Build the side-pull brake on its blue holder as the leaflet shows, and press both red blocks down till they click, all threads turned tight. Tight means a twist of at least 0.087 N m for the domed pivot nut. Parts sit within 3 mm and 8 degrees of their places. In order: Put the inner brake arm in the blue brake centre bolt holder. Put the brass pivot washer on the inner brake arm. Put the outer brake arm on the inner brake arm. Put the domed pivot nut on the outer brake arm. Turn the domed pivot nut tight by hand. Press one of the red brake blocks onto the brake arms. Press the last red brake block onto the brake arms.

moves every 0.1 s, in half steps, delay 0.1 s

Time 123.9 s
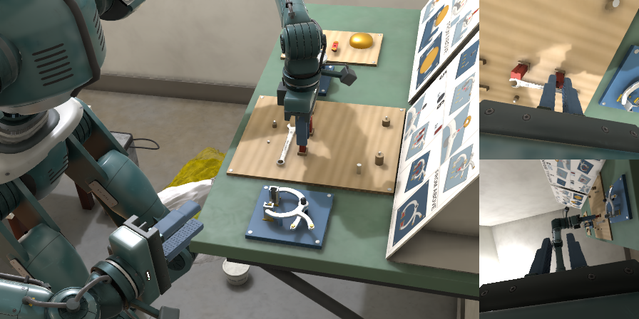C540 R472665412565500576500600500026e366644384 L515708506500600500475500403012e502639578

L499464498
L495438486
L487428470
L472446433e508472441
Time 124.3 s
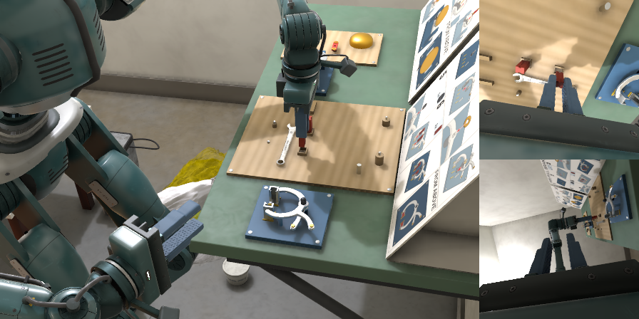C540 R472665412565500576500600500026e366644384 L515699504500600500475500403012e502635577

L458476401502502499500e509478406
L449494380
L447498377
L449500380498500501500
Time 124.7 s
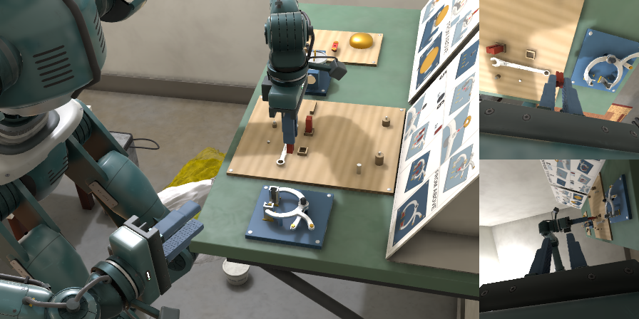C540 R472665412565500576500600500026e365644384 L506694483500600501474501403012e503632554

L454502389
L467514420e481504422
L482524456
L495518484
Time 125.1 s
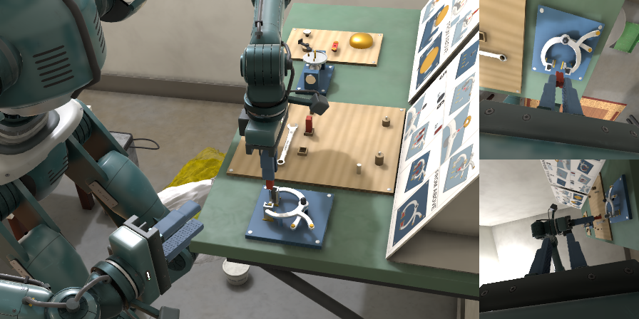C540 R472665412565500576500600500026e365644384 L498695463500600501474501403012e499634537

L499508496500502500500
hold
L501500502
hold
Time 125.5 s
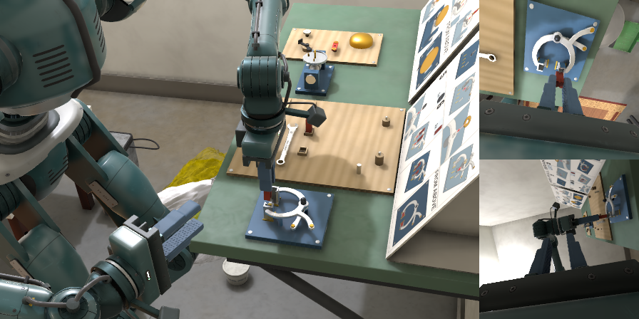C540 R472665412565500576500600500026e365644384 L498697462500600500473500404012e499634537

hold
L502504499
L503508498
L503510498
L502508499
L500506500
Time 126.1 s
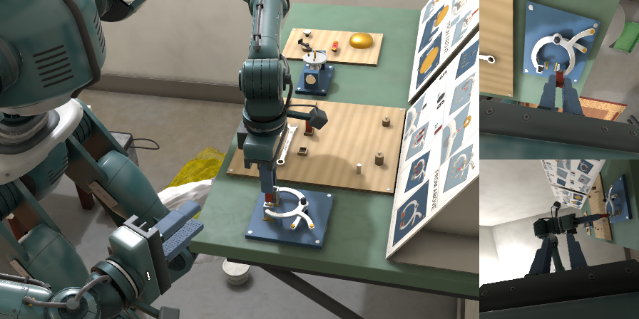C540 R472665412565500576500600500026e365644384 L498698462500600500473500404012e499635536

L500508500
L500508500
L500510500
hold
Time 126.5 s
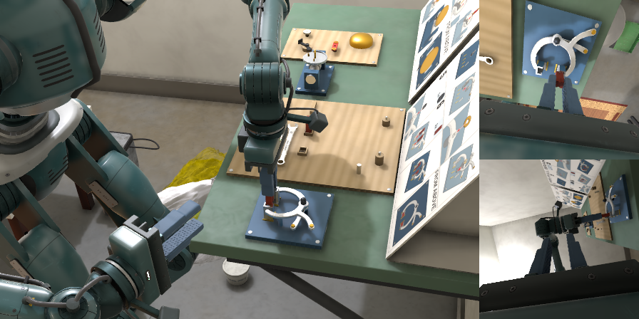C540 R472665412565500576500600500026e365644384 L498700462500600500473500404012e499636536

hold
hold
L500516500
L500528500
L501540502500498500500
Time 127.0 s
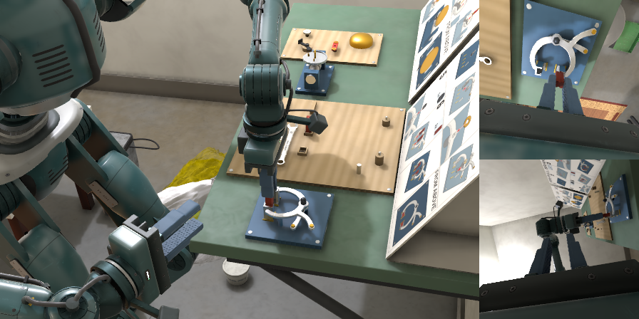C540 R472665412565500576500600500026e365644384 L498703462500600500473500404012e499638536

L501534502
L503526500
L503522500
hold
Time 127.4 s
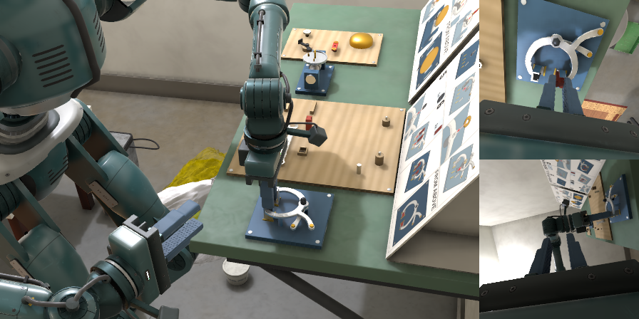C540 R471665412565500576500600500026e365644384 L498707462500600500474500404012e499640536

L504518502
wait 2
L504512502
L504506502
L504500502
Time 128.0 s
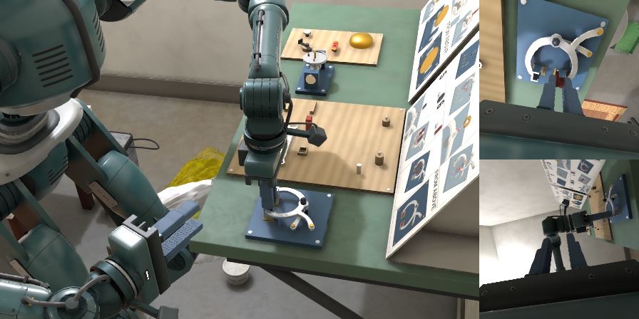C540 R472665412565500576500600500026e365644384 L498707462500600500473500404012e499640536

L504494502
L504492502
hold
L504492502500500500500
hold
L504492502500500500510
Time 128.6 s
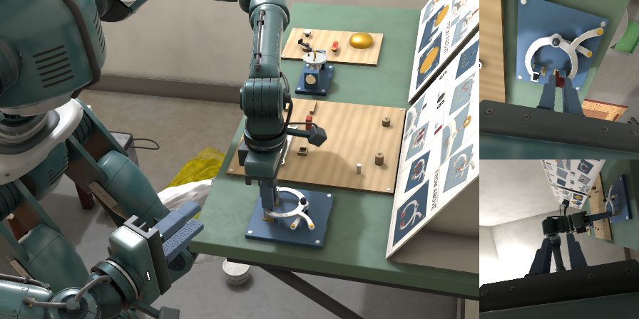C540 R472665412565500576500600500026e365644384 L498707462500600500473500404012e499640536

L504492502500500500506
hold
hold
L500498500
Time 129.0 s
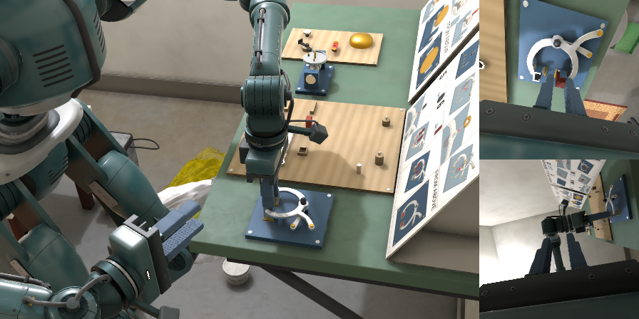C540 R472665412565500576500600500026e365644384 L498706462500600500473500404018e499640536

L501484504
L505472516500500500511
L517474550e515480549
L529486581e520484580
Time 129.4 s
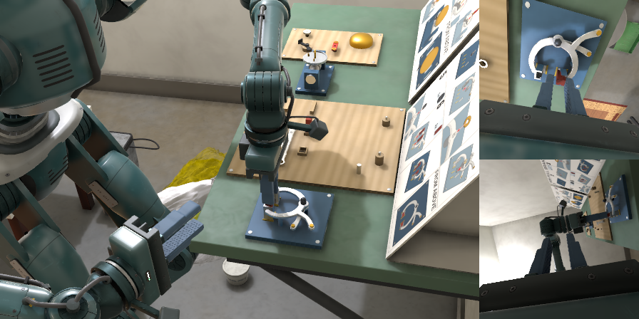C540 R472665412565500576500600500026e365644384 L499702464500600499473500404028e500637541

L536496603e519488598
L538498609e513492610
L537500612e505496606
L540500613e498498610
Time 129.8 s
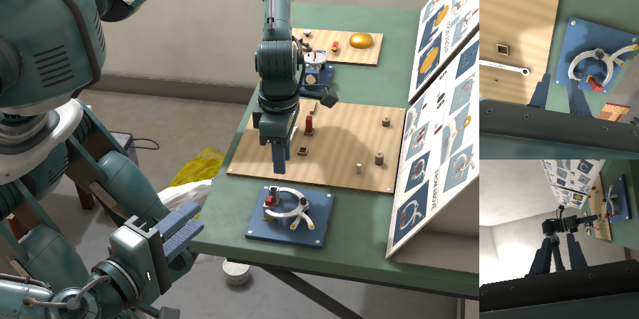C540 R472665412565500576500600500026e365644383 L506701486500600499473499404029e503635563

L540500613e490500606
L539500611e484498598
L537504608e477504595
L536500598e474502585
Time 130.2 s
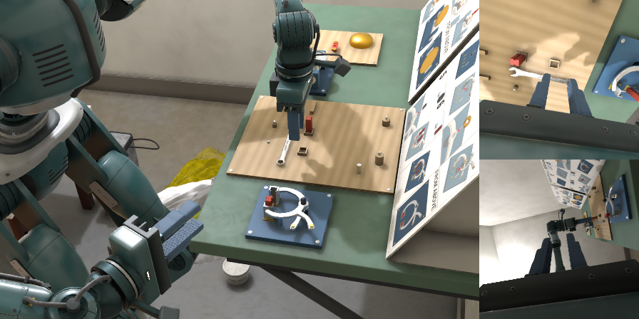C540 R472665412565500576500600500026e366644384 L514701509500600500473500404029e500635585

L524508572e479506558
L515514539e489502526
L505512514502500499500
hold
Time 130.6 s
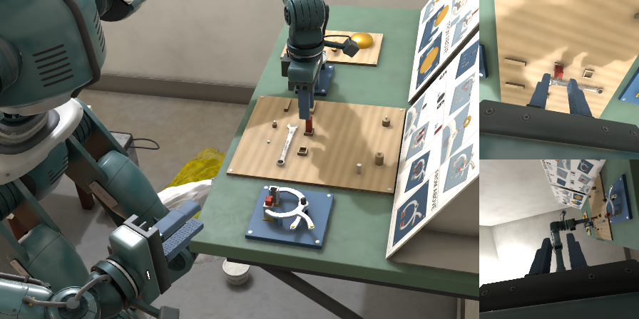C540 R472665412565500576500600500026e365645384 L519703522500600500473500404029e497636593

hold
hold
L503508498500498500493
L505516496
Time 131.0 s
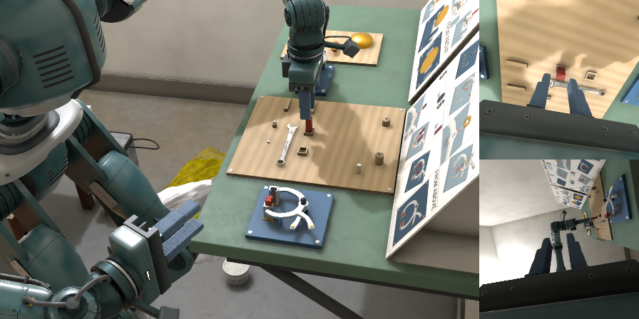C540 R472665412565500576500600500026e365645384 L519703522500600500473500404028e497636593

L505522496
L503520498
L500512500
hold
